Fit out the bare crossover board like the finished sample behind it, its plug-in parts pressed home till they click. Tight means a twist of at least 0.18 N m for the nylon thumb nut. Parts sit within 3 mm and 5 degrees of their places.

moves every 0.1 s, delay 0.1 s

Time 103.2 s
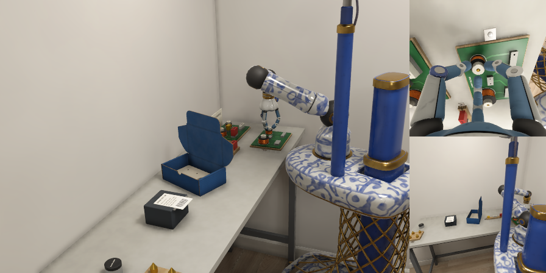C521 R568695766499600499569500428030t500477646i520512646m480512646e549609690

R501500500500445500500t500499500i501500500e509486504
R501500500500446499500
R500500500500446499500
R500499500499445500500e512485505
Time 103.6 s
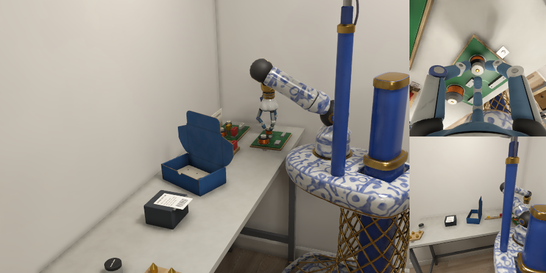C521 R569695766499600499600500493031t500477646i520512646m479512646e554602691

R500499500499445500500
R500500500500445500500
R501500500500446500500e514485506
R501500500500446500500
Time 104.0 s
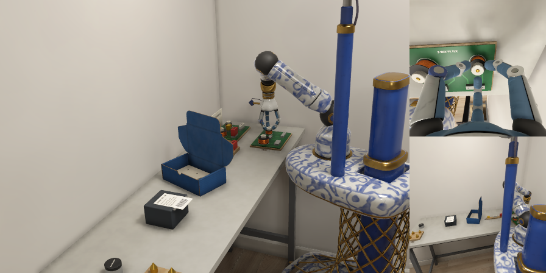C521 R569695766499600499572501570031t500477646i520512646m479512646e560595693

R500500500500445500500
R500500500499445500500e514488507
R500500500499446499500
R500500500500446499500
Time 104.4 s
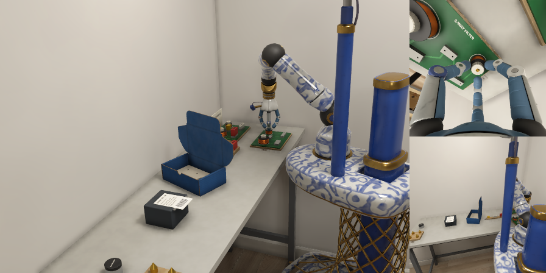C521 R569695766500600499486501599031t500477646i520512646m479512646e566590696

R500500500500445500500e516489507
R501500500500445500500
R500500500500446500500
R500500500499446500500e515493508
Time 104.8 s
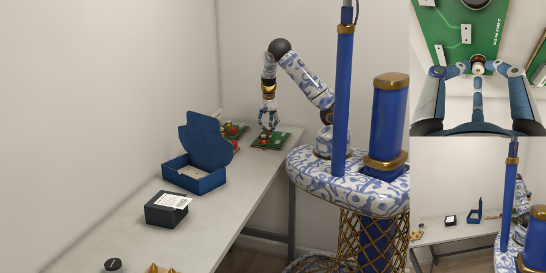C521 R569695766499600500417499556031t500477646i520512646m479512646e574585699

R500500500499445500500
R500500500500447500500
R500499500500459500500
R500500500500473500500
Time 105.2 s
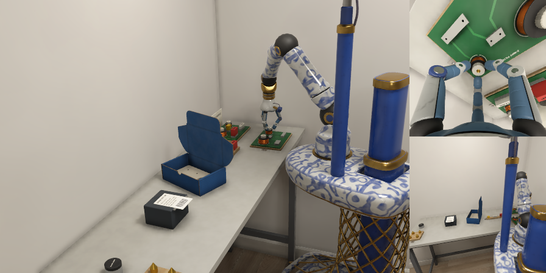C521 R569695766499600500401499484031t500477646i520512646m479512646e581582703

R500500500500486500500e501500501
hold
hold
hold
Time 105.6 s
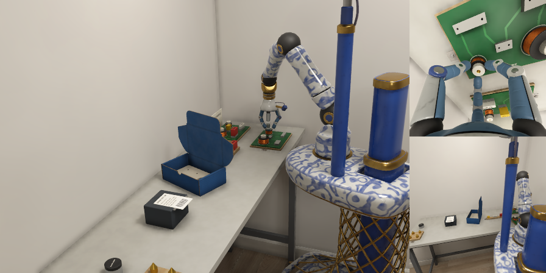C521 R569695766499600500404499472031t500477646i520512646m479512646e581582703

Rt500502500i498499500m501499500
R499500500500501500500t500504500i496498500m503498500
R499499500500502500500t500504500
R499499500500502500500t500504500i496498500m503498500
R500500499500505500500t500504500i496498500m503498500
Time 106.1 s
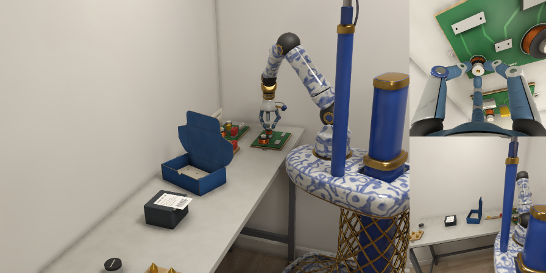C521 R569695766499600500403499474025t500480646i518510646m482511646e581582703

R500500500500510500500t500499500i500501500m503498501
R500500500500520500500t500499500i501500500m501500501
R500500500500531500500t500506497i492496496m506496497
R500500500500543500500t500513495i484491492m513492492
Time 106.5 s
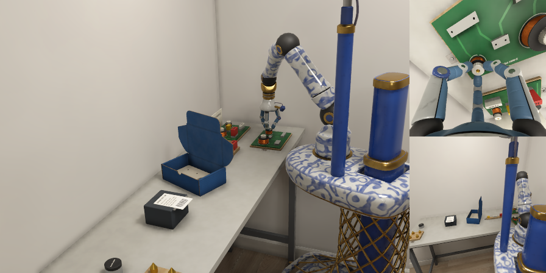C521 R569695766499600500400499497024t500480647i518510647m484510647e578583702

R500499500500553500500t500517492i479488488m519489488e483507491
R500499500500557500500m517489489
R500499500501558500500
R500498500501558500500i481490489
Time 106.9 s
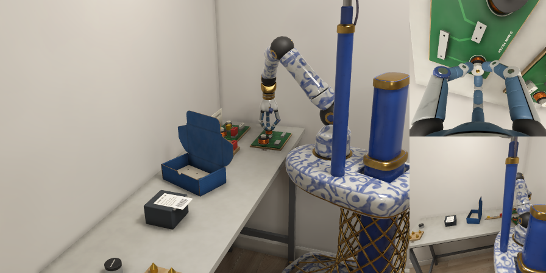C521 R568695766499600499428500570019t500482646i516508646m486510646e571587698

R500498500500558500500e482512491
R500498500500558500500
R500498500501558500500
R500498500501558500500e483514491
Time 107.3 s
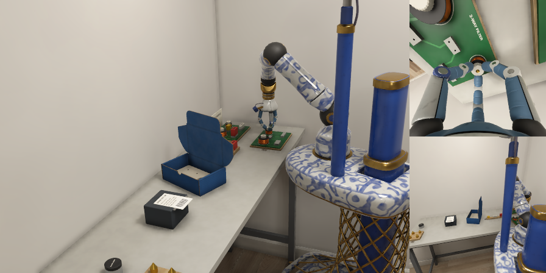C521 R568695766500600499509501600019t500482646i516508646m486510646e564592695

R500498500501558500500
R500498501501558500500
R500497500500558501500m516488490e485516494
R500497500500558501500
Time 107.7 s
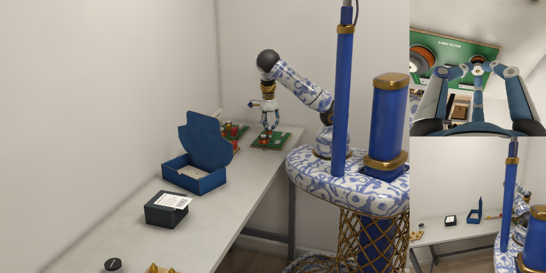C521 R568696766499600499589501546019t500483646i515508646m485510646e556599692

R500497500501557500500
R500497500501552500500
R500497500500546500500i480492488m515486489e490514496
R500497501500539500500
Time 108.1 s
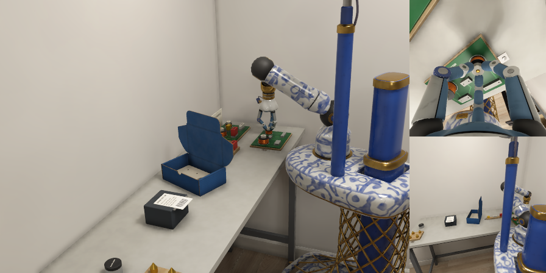C521 R568696766499600499595501469019t500483646i517507646m487511646e551606691

R500497501500533500500i478493488m513484489
R500497500500528500500
R500497500500525500500
R500497500500522500500
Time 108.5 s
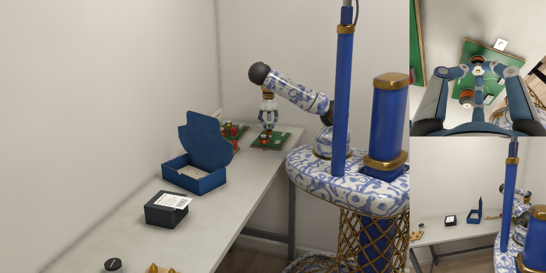C521 R568696766499600499572500431019t500483646i516507646m486511646e549609690

R500497500500519500500e496506498
R500497500500517500500i477494488m513483489
R500497500500515500500
R500497500500510500500
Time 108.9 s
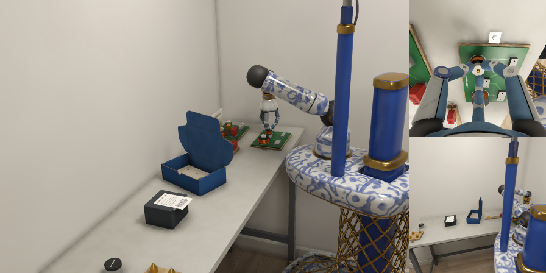C521 R568696766499600499552500415019t500483646i517506646m486511646e548611690

Ri475496488m512482490
hold
Ri474497487
R500497500500501500500
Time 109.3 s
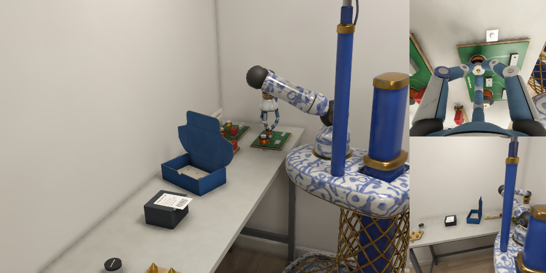C521 R568696766499600499550499413019t500484646i517506647m486511646e548611690

R500497500500506500500
R501498500501511500500
R500498500501513500500i473498486m511481490
R500497500500512500500
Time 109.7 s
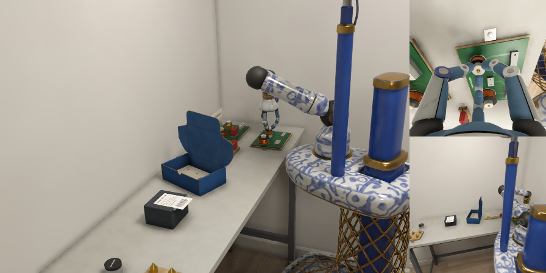C521 R568696766499600499538500408019t500484646i517507647m486511646e547612690

R500497500500508500500
hold
R500498499i473500486
hold
Rt500510495i479496490m512489493
Rt500504498i493500497m503495498
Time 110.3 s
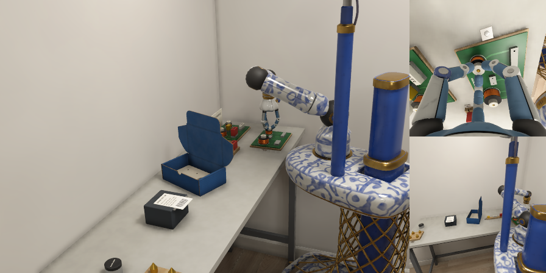C521 R568695766499600499532500405019t500484646i518506647m486511646e547612689

R500498499t500499500i501500500m499500500
Rt500499500i501501500m498500500
Rt500498500i501501500m498500500
Rt500498500i501502500m498501500
Rt500494500i504504500m495503500
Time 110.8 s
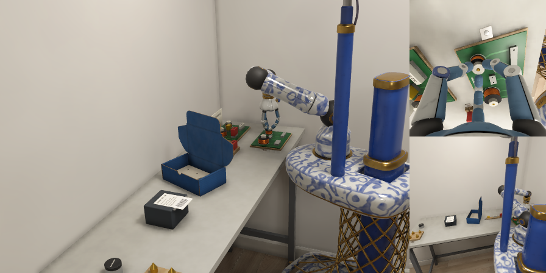C521 R568695766499600499532500405025t500481646i520508647m484512646e547612689

Rt500488500i508508499m489505500
Rt500485501i511509500m486506501
hold
hold
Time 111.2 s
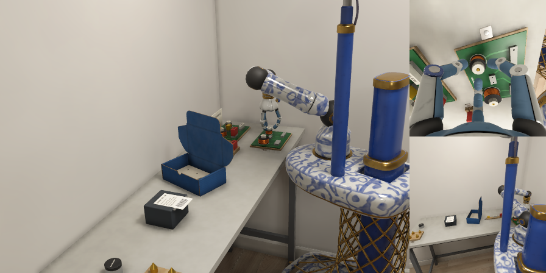C521 R568695766499600499532500405052t500466647i530516647m471517647e547612689

Rt500497500i502502500
hold
hold
R500498500
R500488500e501498499
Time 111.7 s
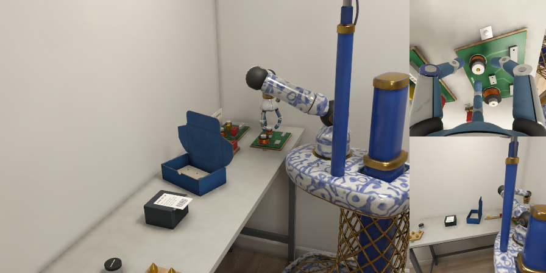C521 R568695766499600499532500405056t500464647i531517647m469518647e547612689

R499479498
R491476490500496500500
R480477479500491500500
R469480467500485500500
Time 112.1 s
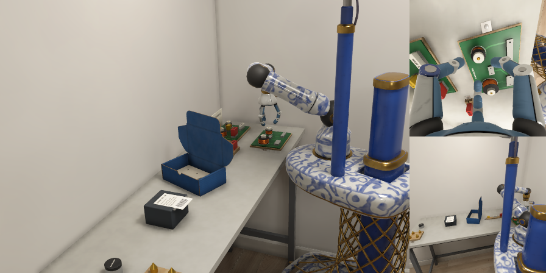C521 R562684760499600500541500409056t500464647i531518647m469518647e548607682

R460485459500480500500e502490455
R457489455500476500500e503494453
R455492453500474499500e506494455
R455494453500474499500e508495460
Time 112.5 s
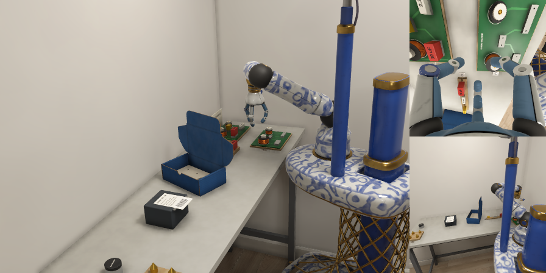C521 R542679741500600501571500430056t500464647i531518647m469518647e549604661

R456497454499475500500e508497465
R460502458499478500500e506501471
R466508464500483500500
R477514477500489500500
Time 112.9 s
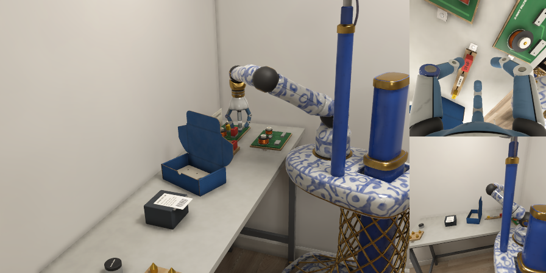C521 R525681724501600501589500455056t500464647i531518647m469518647e551604647

R489516490500494500500
R497511497
hold
hold
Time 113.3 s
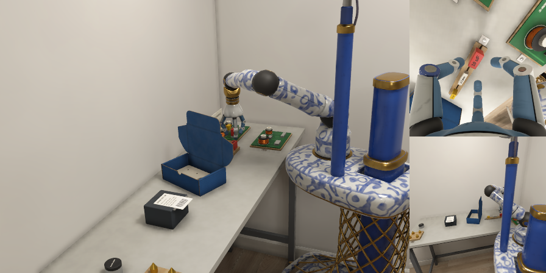C521 R523685722501600501591500458056t500464647i531518647m469518647e550606646

hold
R502509500t500503500i497499500m503498500
R503519499499500501500i496498499m504498499
R501523499t500506499i492496498m508495498
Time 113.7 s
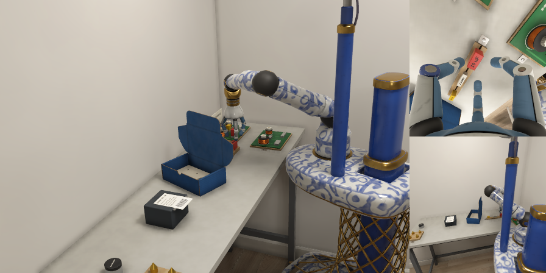C521 R523689722500600500591500457052t500466647i529517647m471517647e550607646

R501522500t500501500i499499500m501499500
R501517500t500504499i496498499m504497499
R500511500t500500501i502501501m498501501e496508499
R500505500
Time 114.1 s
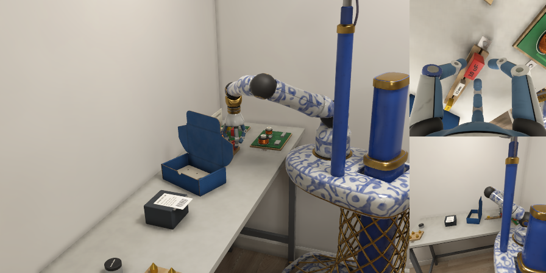C521 R524697722500600500590500457043t500469646i525515646m475514646e547610647

hold
Rt500499500
R500500500
Rt500504500i498499500m503499500
Rt500506500i496498500m505497500
hold
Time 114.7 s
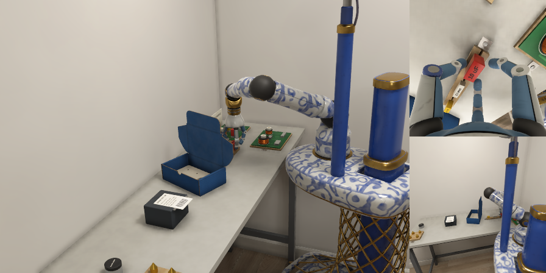C521 R524698722500600500590500457045t500470647i526515647m474515647e547611647

Rt500506500i496498500m504497500
Rt500506500i496498500m505497500
Rt500506500i496497500
Rt500500499i496497500m505497500
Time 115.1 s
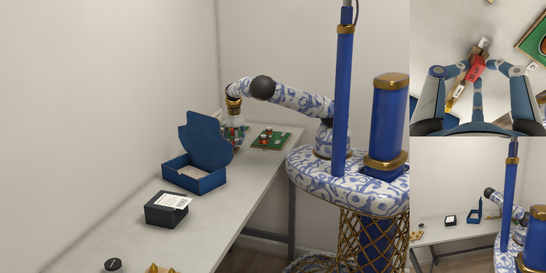C521 R524697722500600500590500457033t500476647i522513647m479512647e547611647

Ri496497500m505497499
Rt500500499i495497500m506496499
Ri495497500m501499500
Rt500501500i495497500
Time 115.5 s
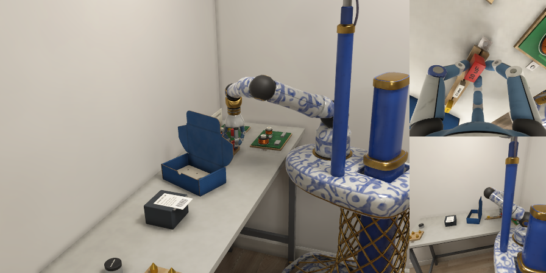C521 R524698722500600500590500457028t500475647i518511647m483510647e547611647

Rt500508497i492495496m509494496
Rt500523489i475485483m527484482
Rt500535479i464478466m539477465
R500498500t500537476i464477462m537477462
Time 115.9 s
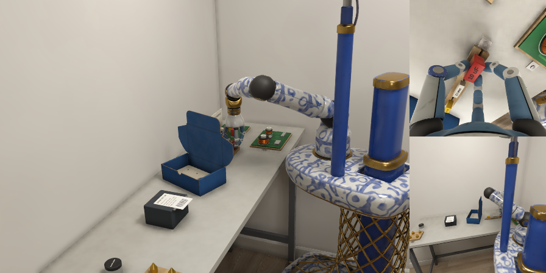C521 R524698722500600500590500457015t500476646i508508643m492508643e547611647

R501489499t500538475i469478467m530477467
R502478498t500537477
R505465494t500536477
R509455488
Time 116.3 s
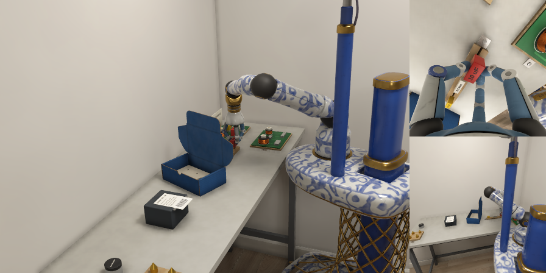C521 R524688721499600500590501457013t500477646i506509642m495509642e551606645

R514450480e524477480
R519450476e528478476
R528455475e532478476
R538464477e534480476
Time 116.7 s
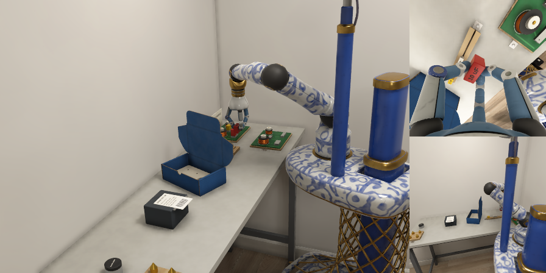C521 R531669712499600501591501458013t500477646i506509642m495509642e563595634

R547478482e533484478
R554491489499500499500e529488483
R557498504e519489495
R555501519499500499500
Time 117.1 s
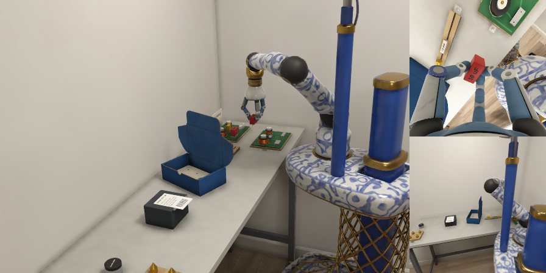C521 R555661706498600500591501458013t500477646i506509642m495509642e576589626

R547508532
R539518540
R527530542
R516540540
